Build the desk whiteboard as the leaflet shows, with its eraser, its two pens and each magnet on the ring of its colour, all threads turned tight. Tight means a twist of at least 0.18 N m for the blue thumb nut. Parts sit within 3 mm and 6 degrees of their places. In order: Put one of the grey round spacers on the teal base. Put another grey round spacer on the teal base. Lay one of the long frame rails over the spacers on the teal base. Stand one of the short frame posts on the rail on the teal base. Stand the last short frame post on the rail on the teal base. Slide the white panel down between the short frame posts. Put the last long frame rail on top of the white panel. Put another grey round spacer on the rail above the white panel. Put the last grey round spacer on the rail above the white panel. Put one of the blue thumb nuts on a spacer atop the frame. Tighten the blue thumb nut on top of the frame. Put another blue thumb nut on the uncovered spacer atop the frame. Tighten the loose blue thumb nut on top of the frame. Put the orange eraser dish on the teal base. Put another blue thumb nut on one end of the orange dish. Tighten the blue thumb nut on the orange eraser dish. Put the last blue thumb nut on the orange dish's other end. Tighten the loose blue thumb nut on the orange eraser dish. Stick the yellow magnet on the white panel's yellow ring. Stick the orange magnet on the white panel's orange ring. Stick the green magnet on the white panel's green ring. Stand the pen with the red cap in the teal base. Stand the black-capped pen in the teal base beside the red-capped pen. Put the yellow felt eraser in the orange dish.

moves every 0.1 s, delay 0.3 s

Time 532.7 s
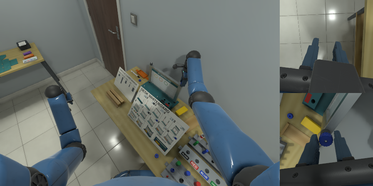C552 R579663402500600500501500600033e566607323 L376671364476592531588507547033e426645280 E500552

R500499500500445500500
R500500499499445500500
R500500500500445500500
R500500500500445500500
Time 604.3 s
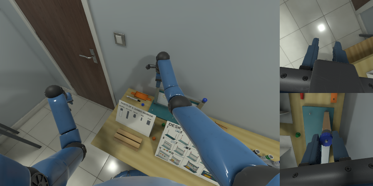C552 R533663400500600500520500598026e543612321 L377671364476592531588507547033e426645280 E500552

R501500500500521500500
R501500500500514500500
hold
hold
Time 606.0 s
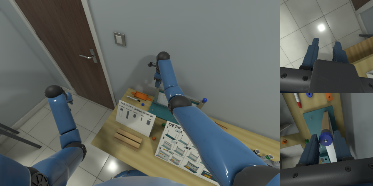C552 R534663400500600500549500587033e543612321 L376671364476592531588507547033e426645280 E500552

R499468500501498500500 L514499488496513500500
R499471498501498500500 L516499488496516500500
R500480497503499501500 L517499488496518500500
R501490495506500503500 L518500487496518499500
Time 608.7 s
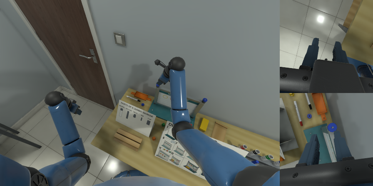C552 R533644390480590538552476582033e549635300 L398671347498597524596509473033e432650270 E500552

B499510464
B499511456
B498513449
B498515442
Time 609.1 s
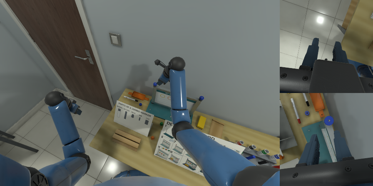C552 R533644390480590538552476582033e549635300 L398671347498597524596509473033e432650270 E500552

B499517435
B499518430
B499519427
B498519424
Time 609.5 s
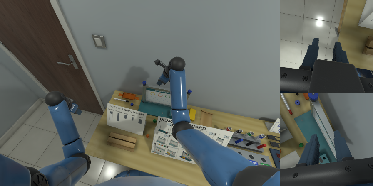C552 R533644390480590538552476582033e549635300 L398671347498597524596509473033e432650270 E500552

B498520422
B498520420
B499520420
B499520421
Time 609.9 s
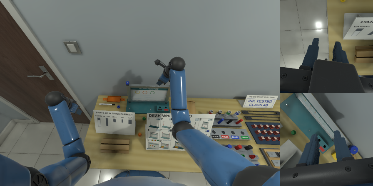C552 R533644390480590538552476582033e549635300 L398671347498597524596509473033e432650270 E500552

B498520424
B498519427
B499518431
B499516437
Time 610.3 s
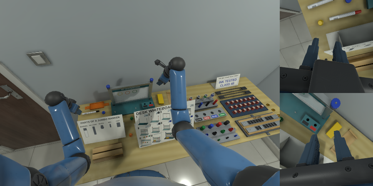C552 R533644390480590538552476582033e549635301 L398671348497597524596509473033e432650270 E500552

B498514443
B498513450
B499511458
B499509465
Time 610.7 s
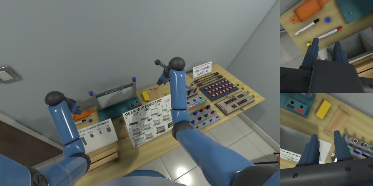C552 R533644390480590538552476582033e549635301 L398671348498597524596509473033e432650270 E500552

B499506474
B500504483
hold
hold
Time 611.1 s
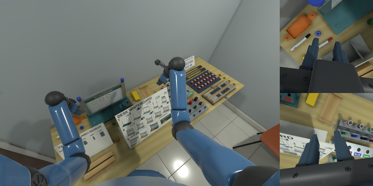C552 R533644390480590538552476582033e549635301 L398671347497597524596509473033e432650270 E500552

hold
hold
L491510495498502501500
L482521491495505502540
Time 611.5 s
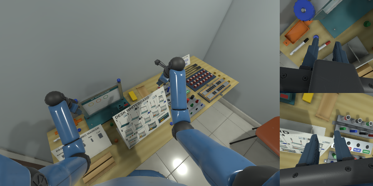C552 R533644390480590538552476582033e549635300 L398671347497597524596509473033e432650270 E500552

L474528489493509502540
L470532488492512502540
L470532488492514502540
L472528489492515501539
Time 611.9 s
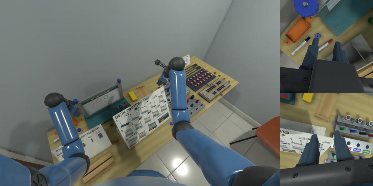C552 R533644390480590538552476582033e549635301 L394675346497598521595509469033e431650269 E500552

L472524490492516501500
L471522491493516501500
L470518494495516501500
L471514497497515501500
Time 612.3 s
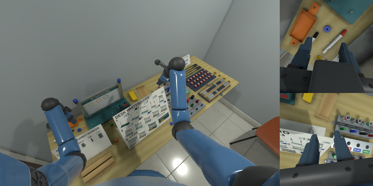C552 R533644390480590538552476582033e549635300 L383688341498599510587507452058e427648271 E500552

L476509501498513501500
L482506504499511500500
L489503506500509499500
L495502505500507499500
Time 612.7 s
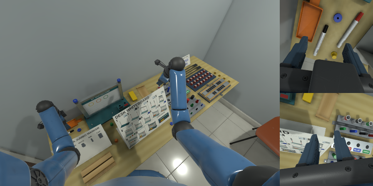C552 R533644390480590538552476582033e549635300 L368698338498600501571502430076e419645276 E500552

L498501503
hold
L500499500500500500500
hold
